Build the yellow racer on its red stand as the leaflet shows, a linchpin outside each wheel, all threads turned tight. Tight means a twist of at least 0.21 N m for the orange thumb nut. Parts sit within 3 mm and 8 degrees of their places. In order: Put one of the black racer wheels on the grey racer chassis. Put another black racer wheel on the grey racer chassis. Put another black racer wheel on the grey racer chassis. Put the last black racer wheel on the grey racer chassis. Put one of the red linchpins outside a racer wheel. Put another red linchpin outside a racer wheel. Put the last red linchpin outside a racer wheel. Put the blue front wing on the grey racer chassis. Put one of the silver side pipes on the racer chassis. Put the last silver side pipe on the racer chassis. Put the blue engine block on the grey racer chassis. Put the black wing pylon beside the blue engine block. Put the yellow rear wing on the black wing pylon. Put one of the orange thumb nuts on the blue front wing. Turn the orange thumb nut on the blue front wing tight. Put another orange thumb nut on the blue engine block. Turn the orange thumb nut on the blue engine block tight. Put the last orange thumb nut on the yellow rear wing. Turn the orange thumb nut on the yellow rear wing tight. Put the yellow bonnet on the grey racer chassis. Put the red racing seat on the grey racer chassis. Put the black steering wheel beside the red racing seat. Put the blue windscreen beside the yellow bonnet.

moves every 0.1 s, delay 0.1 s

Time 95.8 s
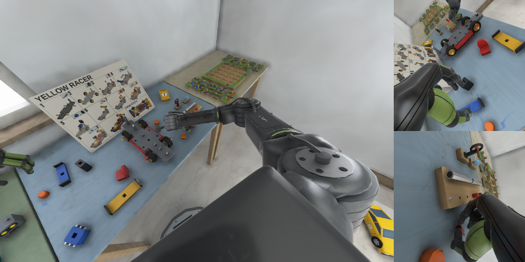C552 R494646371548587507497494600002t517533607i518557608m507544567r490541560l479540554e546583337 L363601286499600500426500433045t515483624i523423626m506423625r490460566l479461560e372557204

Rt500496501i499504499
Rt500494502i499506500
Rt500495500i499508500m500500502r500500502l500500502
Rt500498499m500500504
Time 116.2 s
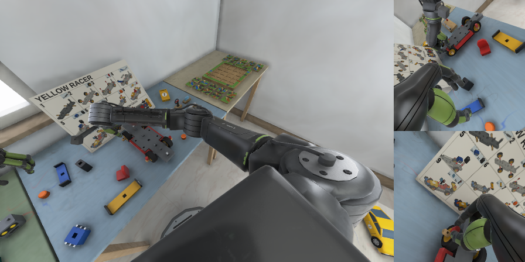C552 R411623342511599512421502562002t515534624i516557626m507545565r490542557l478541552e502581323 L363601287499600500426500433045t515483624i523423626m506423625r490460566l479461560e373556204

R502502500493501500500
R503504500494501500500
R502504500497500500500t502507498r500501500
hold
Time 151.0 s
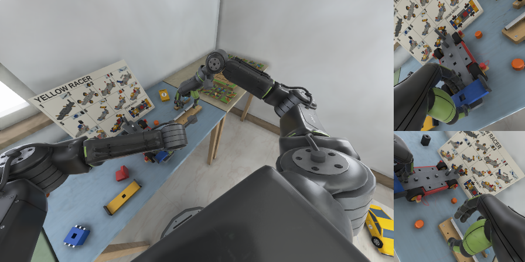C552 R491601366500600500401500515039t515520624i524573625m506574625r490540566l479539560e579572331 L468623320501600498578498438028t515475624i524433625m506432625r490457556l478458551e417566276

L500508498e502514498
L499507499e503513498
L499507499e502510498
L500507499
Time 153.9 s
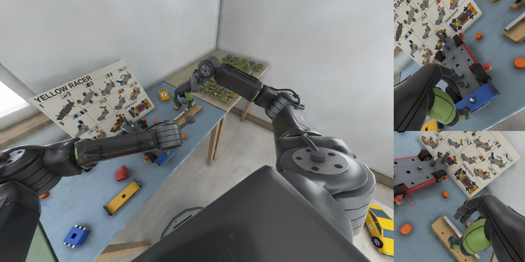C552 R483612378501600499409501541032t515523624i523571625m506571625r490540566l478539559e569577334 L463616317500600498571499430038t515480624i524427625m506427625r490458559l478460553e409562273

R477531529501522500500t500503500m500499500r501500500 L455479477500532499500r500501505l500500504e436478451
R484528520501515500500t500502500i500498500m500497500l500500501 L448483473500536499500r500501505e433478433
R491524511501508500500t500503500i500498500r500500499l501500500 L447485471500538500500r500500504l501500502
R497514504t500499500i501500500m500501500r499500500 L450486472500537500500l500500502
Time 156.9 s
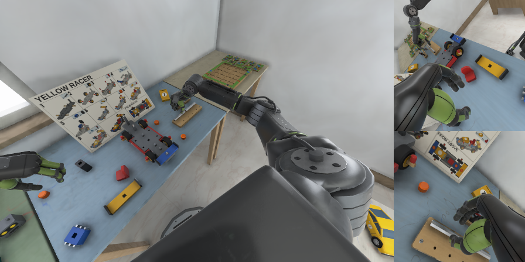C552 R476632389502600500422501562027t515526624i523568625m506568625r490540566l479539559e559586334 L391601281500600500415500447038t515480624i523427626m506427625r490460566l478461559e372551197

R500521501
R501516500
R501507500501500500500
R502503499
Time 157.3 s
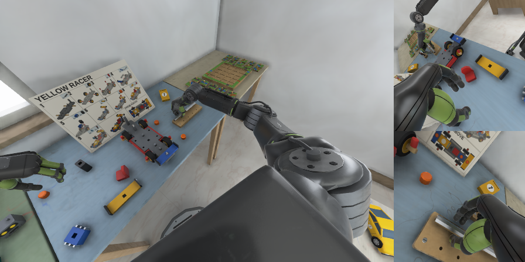C552 R476640390502600501422501562027t515526624i523568625m506568625r490540566l479539559e558588333 L391601281500600500415500447038t515480624i523427626m506427625r490460566l478461559e372551197

hold
Rt500504500i500495500m500495500
hold
Rt500505500i500495500m500495500
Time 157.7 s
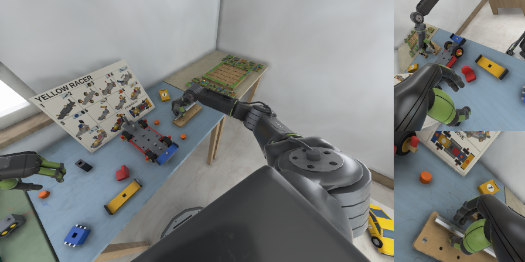C552 R476640390502600501422501562023t515527625i523564625m506564625r490540566l479539559e557588333 L391601281500600500415500447038t515480624i523427626m506427625r490460566l478461559e372551197

Rt500505500i500495500m500495500
Rt500506500
Rt500507500
Rt500506498i500498499m500498499
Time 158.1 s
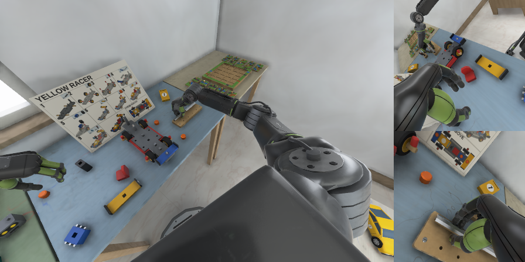C552 R476640391502600501422501562017t515528625i523560625m506559625r490540566l479539559e557588334 L391601281500600500415500447038t515480624i523427626m506427625r490460566l478461559e372551198

Rt501513496i500495498m500496498r500501498l500500499
Rt500507499i501500500m500501500r500500501l500500501
Rt500505499i500499500m500499500r500500501l500500501
Rt501511497i499496499m500495498r500500499l500500499
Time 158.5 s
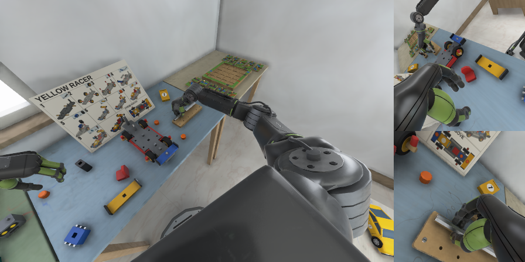C552 R476640391502600501422501562013t515532625i524559625m506559625r490540566l479539560e557588333 L391601281500600500415500447038t515480624i523427626m506427625r490460566l478461559e372551197

Rt501517494i498492497m500491496r500500497l501500497
Rt501516495i499494498m499493497
R501502499t501514496r500500497l501501497
R501498499t501513496r500500497
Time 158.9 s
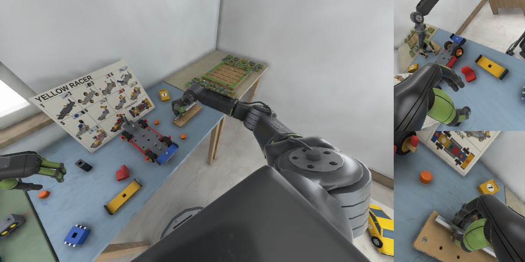C552 R476640390502600501422501562010t515533624i524558625m506558625r490540563l479540557e557588333 L391601281500600500415500447038t515480624i523427626m506427625r490460566l478461559e372551197

R501491499t501512497m500495498r500500497l500500498
R500482499i499495498r500500497l500500498
R498475496500497500500t501511497l500500498
R487474481500485500500t501510497i499496499m500495498r500501497l500501498
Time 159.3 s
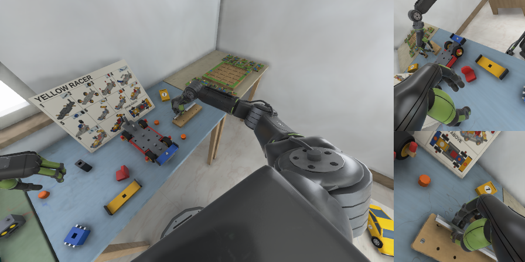C552 R476634389502600501421501561010t515533624i524558625m506558625r490540559l479540554e558586334 L391601281500600500415500447038t515480624i523427626m506427625r490460566l478461559e372551197

R475476465499472500500t501509498m500496498l500501498
R467480455499464500500t501508498i499496499l500501498
R464483450499460500500r500501499e475494506
R462485448498458500500t501507498i500497499m500497499r500502499e466494505
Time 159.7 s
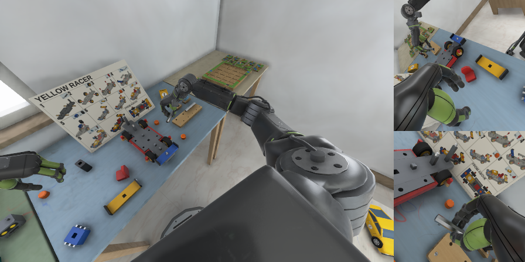C552 R462625371502600500401502514011t515532624i523558625m506558625r490541557l478541551e552583336 L391601281500600500415500447038t515480624i523427626m506427625r490460566l478461559e372551197

R461486448498457500500t501506498e457495503
R461487449498457500500r500501501l501500501
R462487451498459500500t500505499i499498499
R465489453499461501500t500507499i499497499
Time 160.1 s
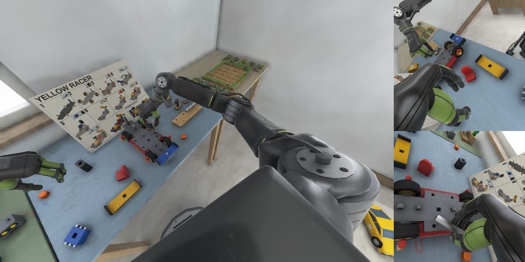C552 R444620349502600498413500451011t515532624i524558625m506558625r490543557l479541552e531581336 L392601281500600500415500447038t515480624i523427626m506427625r490460566l478461559e373551197

R469495458499465501500t500508498
R479507471499476500500r499500499
R489516484500487500500t501507498
R497512494500495501500t500505499
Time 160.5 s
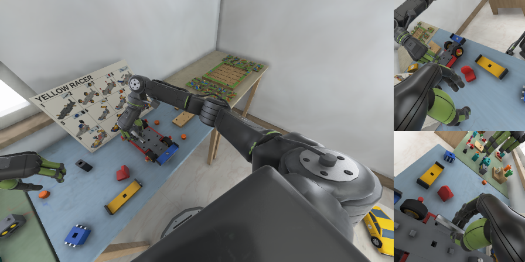C552 R434622336502600497438499421011t515532624i523559625m507558625r490542557l479541552e515580332 L392601281500600500415500447038t515480624i523427626m506427625r490460566l478461559e373551197

Rr500500501
R502499500500500500500i500497499l500500501
Rt500505499i500498499m500498499
Rt500504499r500499501l500499501
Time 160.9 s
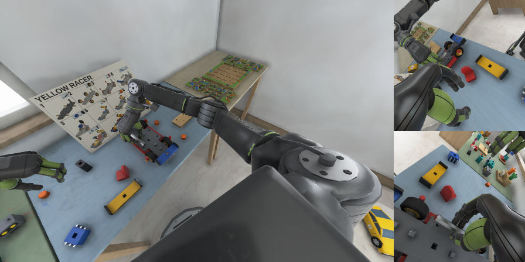C552 R434623335502600497439498421012t515532625i524558625m507558625r490542558l478541553e514580331 L392601281500600500415500447038t515480624i523427626m506427625r490460566l478461559e373551197

R500500499502500500500r500499502l501499501
R499502498503499501500l501499502 L501499500
R500504498502499501500t501505499
R501506499
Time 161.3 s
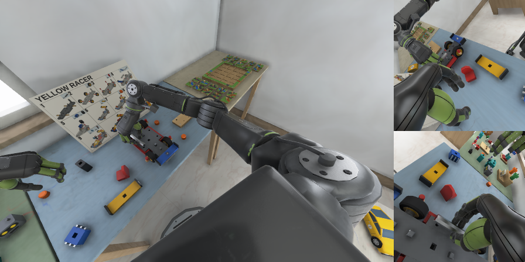C552 R433625335502600499440500420012t515531625i524558625m507558625r490541560l479540555e514581331 L392601281500600500415500447038t515480624i523427626m506427625r490460566l478461559e373551197

R501507500
R502507500l500500499
R502506499r500500499
R501506500
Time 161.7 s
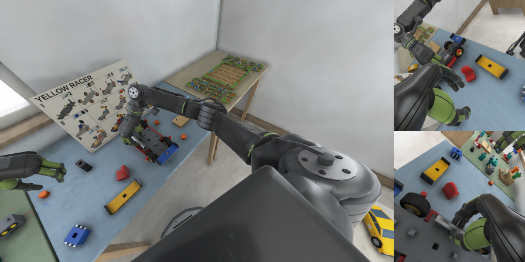C552 R433628335501600499440500420012t516532625i524558625m507558625r490541560l478540554e514582330 L392601281500600500415500447038t515480624i523427626m506427625r490460566l478461559e373551197

R501504500
hold
hold
hold
hold
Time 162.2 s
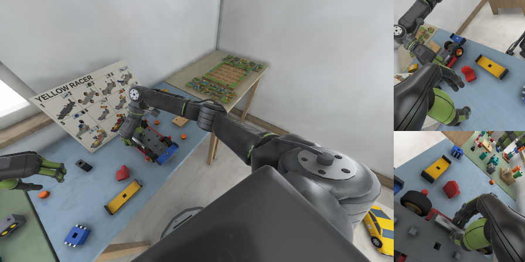C552 R433629335501600499440500420012t516532625i524558625m507558625r490541559l478540554e514583330 L392601281500600500415500447038t515480624i523427626m506427625r490460566l478461559e373551197

hold
R503498500
hold
R502499500
hold
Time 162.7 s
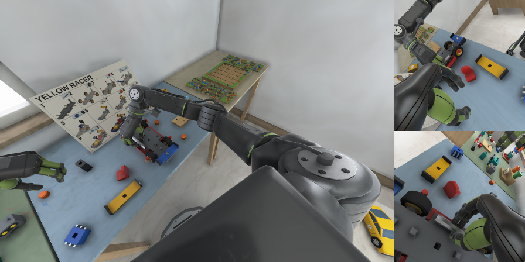C552 R434629335501600499440500420012t516532625i524559625m507558625r490541559l478540554e514583330 L392601281500600500415500447038t515480624i523427626m506427625r490460566l478461559e373551197

hold
Rt500504499
Rt500501500i500499500m500499500
Rt500499500i500501500m500501500
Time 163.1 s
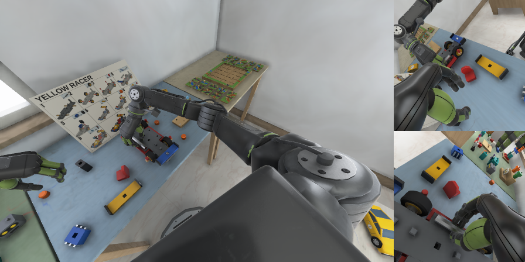C552 R434629335501600499440500420012t516532625i524559625m507559625r490541559l478540554e514583330 L392601281500600500415500447038t515480624i523427626m506427625r490460566l478461559e373551197

Rt500497500i500503500m500503500
Rt500496500i500504500m500504500
hold
Rt500499500i500502500m500503500r500500502l500500502
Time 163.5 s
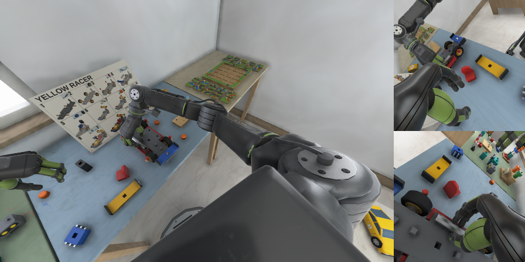C552 R434629335502600499440500420020t515528625i524563625m507562625r490541559l478540554e514583330 L392601281500600500415500447038t515480624i523427626m506427625r490460566l478461559e373551197

Ri500501500r500498503l501499503
Ri500501500r500498503l501498503
Rt500501499r500499503l501499503
Ri500501500
Rr500500502
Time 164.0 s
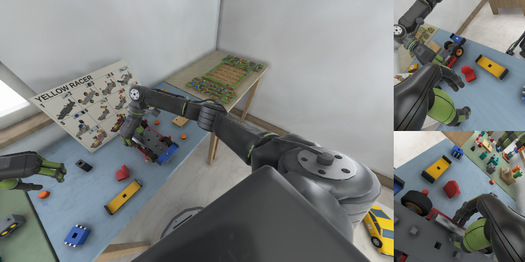C552 R434629335501600499440500420021t515529624i524564625m507564625r490540564l479538559e514583330 L392601281500600500415500447038t515480624i523427626m506427625r490460566l478461559e373551197

Rr500500502l500501501
R501497500
R501486500r500501501
R504475502500502500500m500501500e503488507
R514474514500509500500
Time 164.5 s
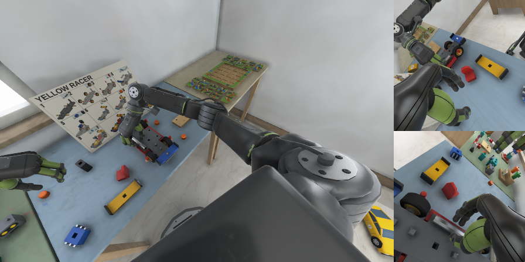C552 R434624335502600500439501421021t515529624i524565625m507565625r490540566l479539559e515580332 L392601281500600500415500447038t515480624i523427626m506427625r490460566l478461559e373551197

R525480529500518500500t500499500i500501500
R533490540500524500500
R537497545500528501500m500501500
R539500548500530501500
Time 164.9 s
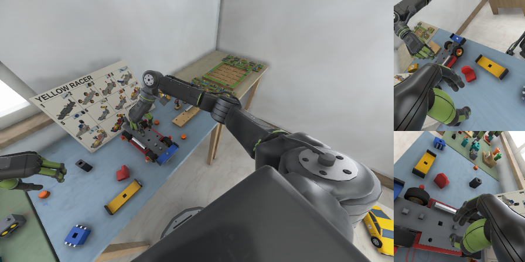C552 R447619352501600500416501446023t515528624i524565625m507565625r490540566l479539559e532580337 L392601281500600500415500447038t515480624i523427626m506427625r490460566l478461559e373551197

R540501550501530501500t500499500i500501500e542500505
R540502550501530500500e538497503
R540502549500530500500m500501500e533497501
R539502550500530501500e529497499
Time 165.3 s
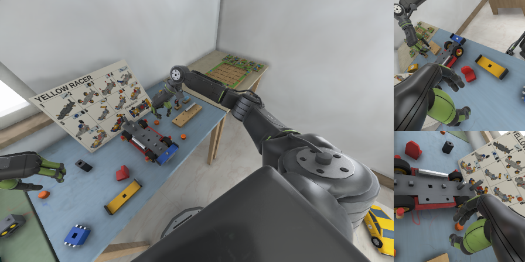C552 R464620374501600500400501490024t515527624i524566625m507566625r490540566l479539559e549579338 L391601281500600500415500447038t515480624i523427626m506427625r490460566l478461559e372551197

R539502550501530501500i500501500
R539502549501530500500
R538503547501529500500t500499500
R535503544501527500500
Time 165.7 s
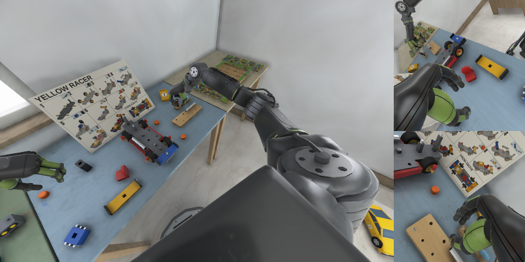C552 R481622396501600500407501536025t515527624i524567625m507567625r490540566l479539559e558578337 L391601281500600500415500447038t515480624i523427626m506427625r490460566l478461559e372551197

R531505540501524500500
R523510529501518500500
R514514517501511500500
R506510507501505500500
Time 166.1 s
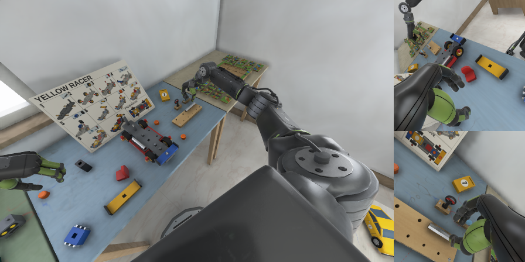C552 R492626409501600500421501561026t515526624i524567625m507567625r490540566l479539559e558578337 L391601281500600500415500447038t515480624i523427626m506427625r490460566l478461559e372551197

hold
R500499499
hold
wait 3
R499499499
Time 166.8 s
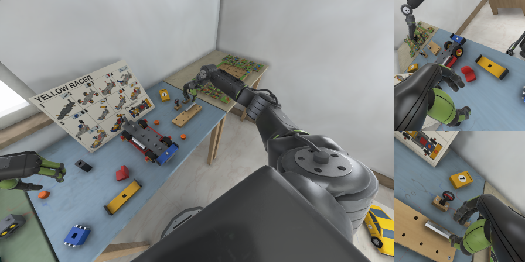C552 R492628410501600501421501562026t515526624i524567625m507567625r490540566l479539559e558579337 L391601281500600500415500447038t515480624i523427626m506427625r490460566l478461559e372551197

hold
hold
hold
R500508498
R500518497499500500500
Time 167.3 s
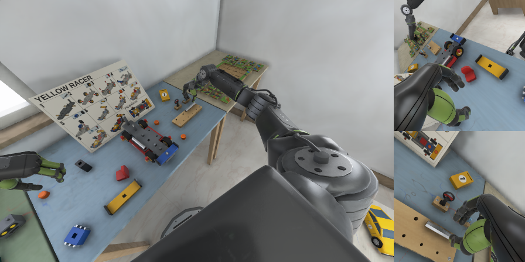C552 R492628410501600501421501562026t515526624i524567625m507567625r490540566l479539559e558579337 L391601281500600500415500447038t515480624i523427626m506427625r490460566l478461559e372551197

R500523497
R499522498
R500519499
R501513500
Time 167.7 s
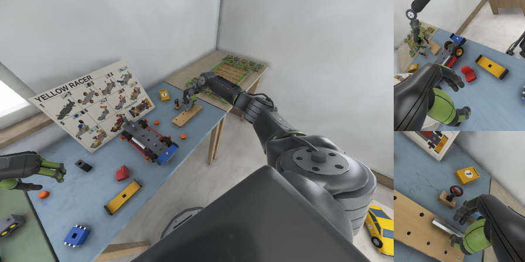C552 R491638409502600500421502561026t515526624i524567625m507567625r490540566l479539559e556583336 L391601281500600500415500447038t515480624i523427626m506427625r490460566l478461559e372551197

R500507499
hold
hold
Rt500504500i500496500m500495500
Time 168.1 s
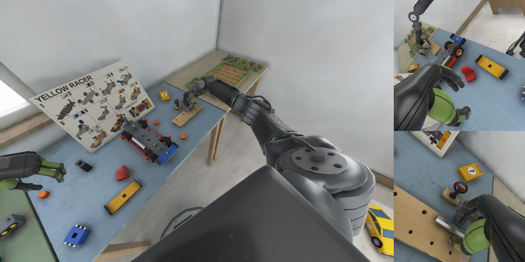C552 R491641409501600500421501562026t515526624i524567625m507567625r490540566l479539559e555584336 L391601281500600500415500447038t515480624i523427626m506427625r490460566l478461559e372551197

hold
Ri500496500m500495500
Rt500505500i500496500m500496500
Ri500496500
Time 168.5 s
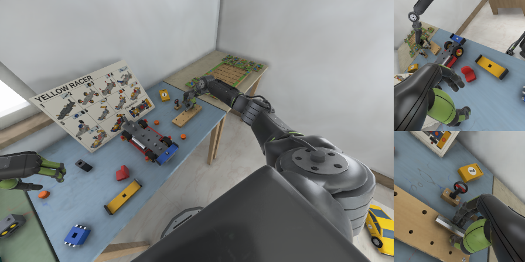C552 R491640409502600500421502562020t515527624i524562625m507561625r490540566l479539559e555584336 L391601281500600500415500447038t515480624i523427626m506427625r490460566l478461559e372551197

Rt500505500
Rt500506500
Rt501505499m499499500
Rt501512497i499495499m499495498r500500498l500500499
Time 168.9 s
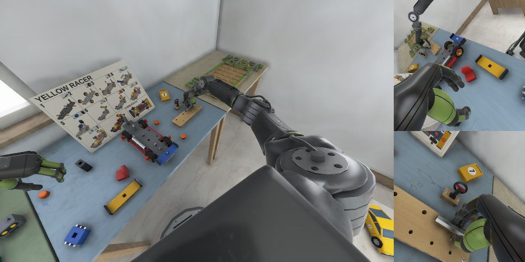C552 R491640409502600500421502562015t515529625i524559625m507559625r490540566l479539559e555584336 L391601281500600500415500447038t515480624i523427626m506427625r490460566l478461559e372551197

Rt502518495i498492498m499493497r500500497l500500497
Rt501515495m500493497r500500497l501500497
Rt501514496i499495498r500500497
Rt501512496m500494498r500500497l501501498
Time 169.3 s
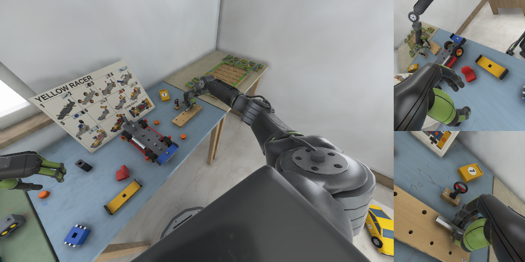C552 R491640409502600500421502562010t515532624i523558625m506558625r490540562l479539556e555584336 L391601281500600500415500447038t515480624i523427626m506427625r490460566l478461559e372551197

Rt501511497r500500497l500500498
Rt501510497i500496499m499495498r500500497l500500498
R501501499r500501497l500500498
R501497499l500501498
